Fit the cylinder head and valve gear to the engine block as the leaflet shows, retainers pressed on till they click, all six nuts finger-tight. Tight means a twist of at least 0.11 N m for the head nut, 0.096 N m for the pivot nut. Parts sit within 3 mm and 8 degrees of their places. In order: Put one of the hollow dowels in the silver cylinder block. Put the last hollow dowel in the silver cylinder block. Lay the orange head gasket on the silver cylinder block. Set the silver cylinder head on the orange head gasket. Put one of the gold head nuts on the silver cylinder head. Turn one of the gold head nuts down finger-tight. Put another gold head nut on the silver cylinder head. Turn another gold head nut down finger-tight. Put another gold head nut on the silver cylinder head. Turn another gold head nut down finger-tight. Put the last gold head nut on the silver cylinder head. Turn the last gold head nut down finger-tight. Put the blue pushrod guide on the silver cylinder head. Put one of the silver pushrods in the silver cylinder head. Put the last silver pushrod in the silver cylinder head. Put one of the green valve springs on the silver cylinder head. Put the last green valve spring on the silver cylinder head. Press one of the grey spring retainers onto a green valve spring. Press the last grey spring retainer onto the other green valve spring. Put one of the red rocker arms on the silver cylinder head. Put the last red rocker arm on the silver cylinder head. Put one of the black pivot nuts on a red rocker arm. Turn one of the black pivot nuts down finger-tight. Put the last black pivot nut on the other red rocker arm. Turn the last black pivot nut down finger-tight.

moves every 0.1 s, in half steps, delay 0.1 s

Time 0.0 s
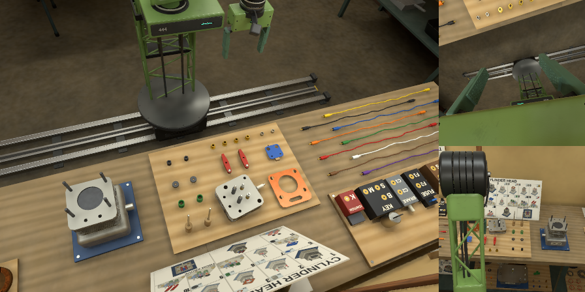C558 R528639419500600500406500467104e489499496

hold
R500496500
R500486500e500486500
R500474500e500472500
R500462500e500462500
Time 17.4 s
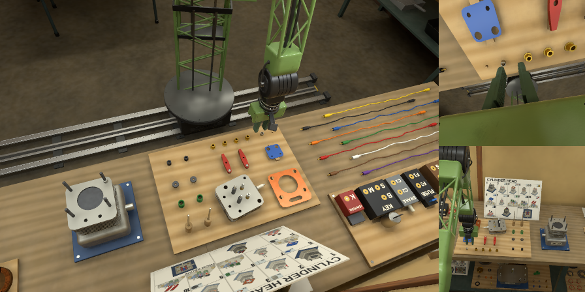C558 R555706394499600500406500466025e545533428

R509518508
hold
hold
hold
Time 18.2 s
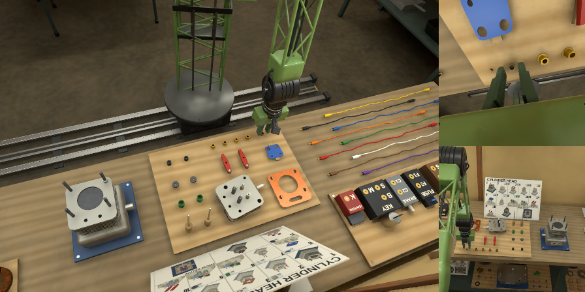C558 R557713396500600500406500466025e547539425

R500516500
hold
hold
R500500500500500500476
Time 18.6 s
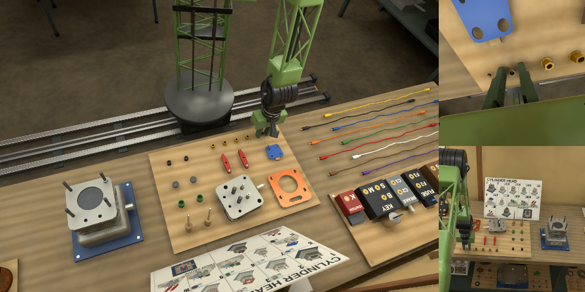C558 R557716396500600500406500466025e547541424

hold
hold
hold
hold
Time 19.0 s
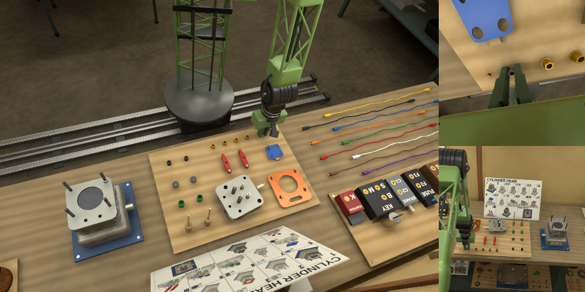C558 R557716396500600500406500466012e547541424

hold
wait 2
R497484499
R494470496
R475466483
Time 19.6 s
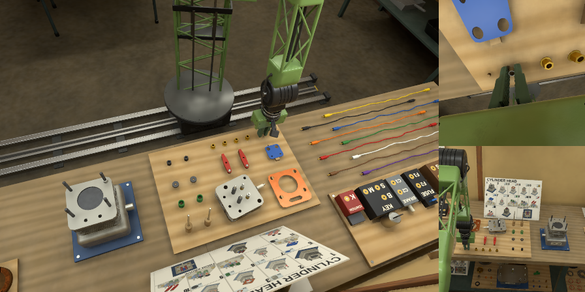C558 R557714395500600500406500466011e547540425

R453470467
R430470454
R418464445
R413464441
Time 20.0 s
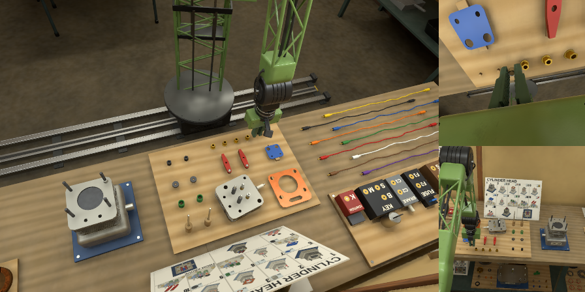C558 R548707389500600500406500466011e538534425

R412466439
R413466441
R413464441
R412464439
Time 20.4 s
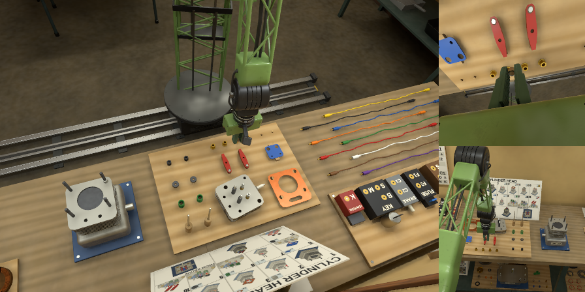C558 R529699376500600501406500466011e521531423

R412466439
R413466441
R413464441
R413464441
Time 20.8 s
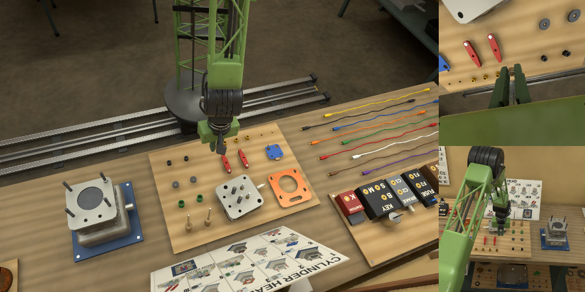C558 R509692363500600501406500466011e506530422

R412466439
R412466439
R413466441
R413466441
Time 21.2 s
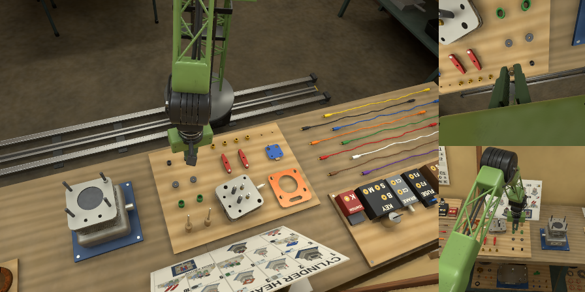C558 R490684349500600501406500466011e492530422

R412466439
R413466441
R411466441
R412466439
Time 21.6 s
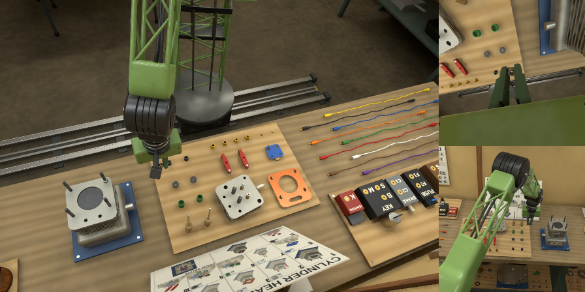C558 R471676336500600501406500466011e480534420

R412466439
R413470441
R412474439
R409482437
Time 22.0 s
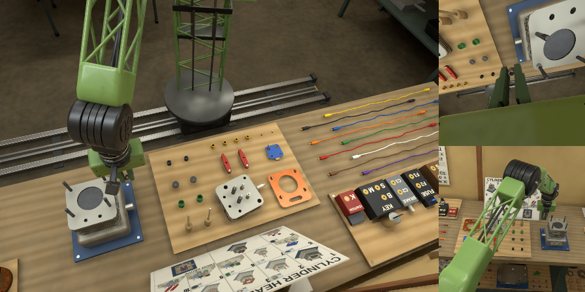C558 R449668322500600501406500466011e466545417

R409492437
R410498439
R418502443
R439502457
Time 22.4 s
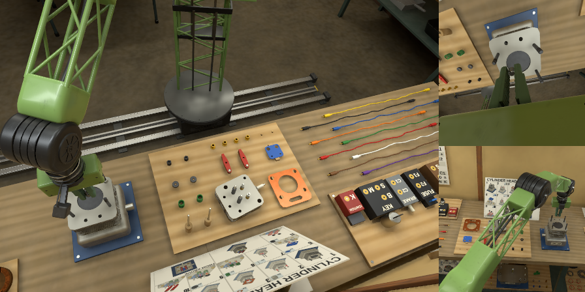C558 R432666310500600501406500466011e458558413

R463502472
R484500489498500501500
hold
R500500500
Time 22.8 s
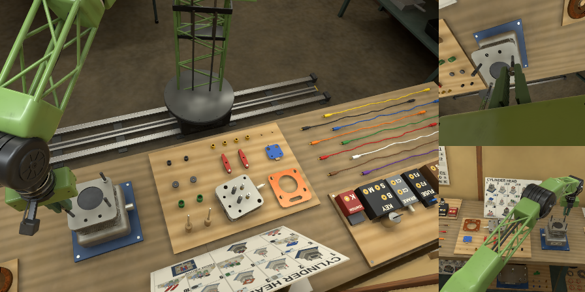C558 R422666303500600500406500466011e452569410

hold
hold
hold
R500506500
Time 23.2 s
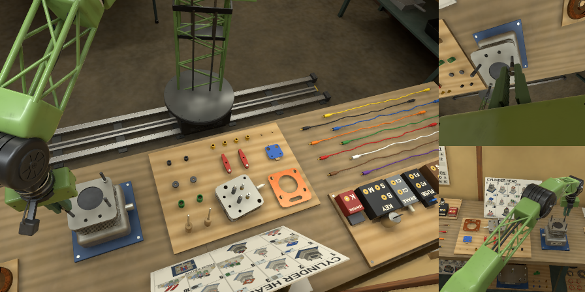C558 R422666303500600500406500466011e452569410

R499514498
R499518498
R500518500
R501528502
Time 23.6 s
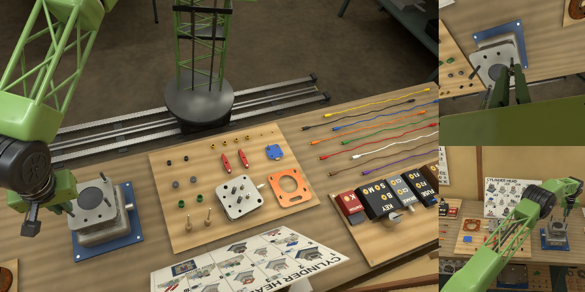C558 R422669303500600500406500466011e452571409

R500542500
R500548500
R500544500
R500532500
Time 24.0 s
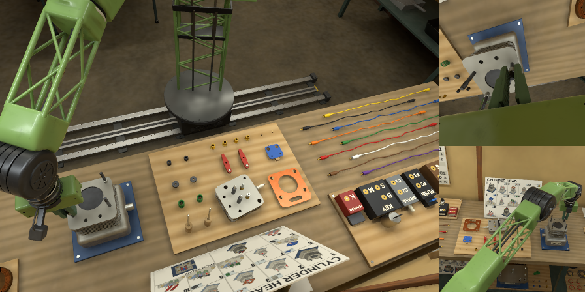C558 R422677303500600500406500466011e452575408

R500522500
R500510500
hold
hold
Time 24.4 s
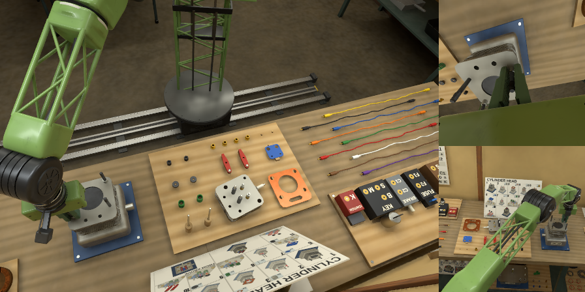C558 R422681303500600500406500466011e452578407

hold
R500500500500500500514
R500498500500500500509
hold
R500498500
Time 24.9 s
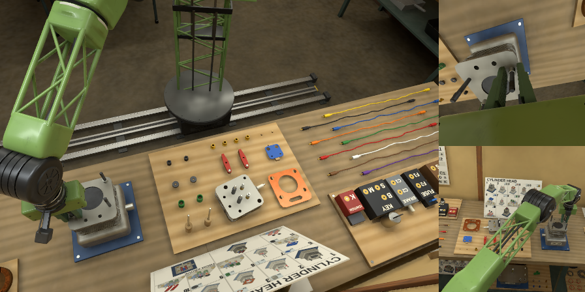C558 R422681303500600500406500466021e452577407

hold
hold
R500484500
R500466500
R500436500
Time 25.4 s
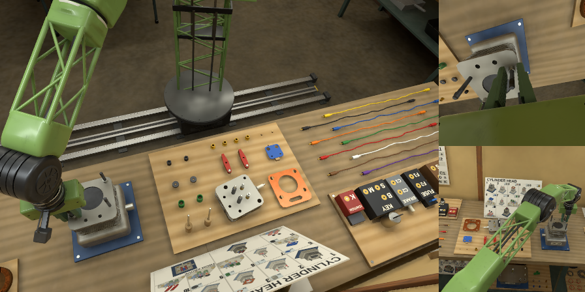C558 R422679303500600500406500466021e452577408

R500414500
R507404502
R519414506500500500517
R544440513
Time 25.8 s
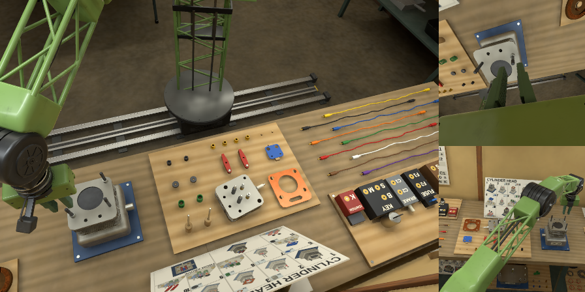C558 R423661303500600500406500466021e453567410

R570468519
R590488525
R602498527
R605502530
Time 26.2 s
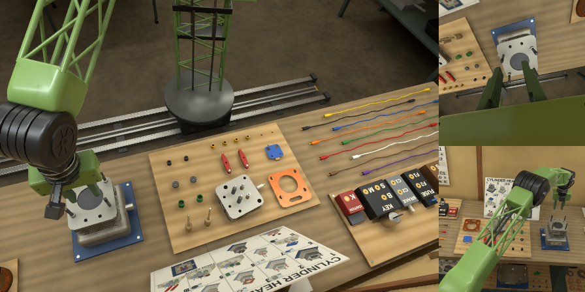C558 R439655308500600500406500466038e461553414

R605508530
R604516528
R602522527
R602526527
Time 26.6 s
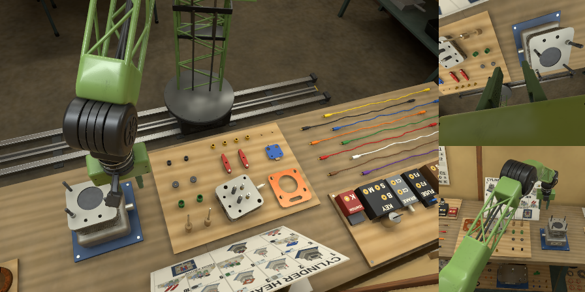C558 R462657314500600499406499466038e475542416

R602528529
R601528530
R600528528
R602530527
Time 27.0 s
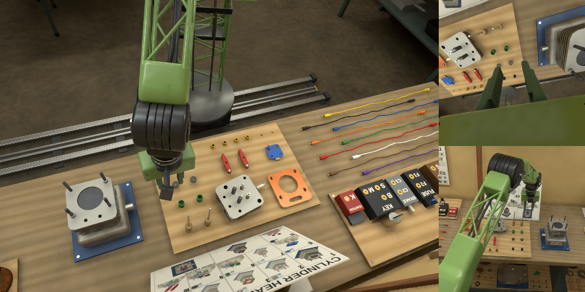C558 R485663321500600500406500466038e488537418

R602532527
R602530529
R601530530
R600530528
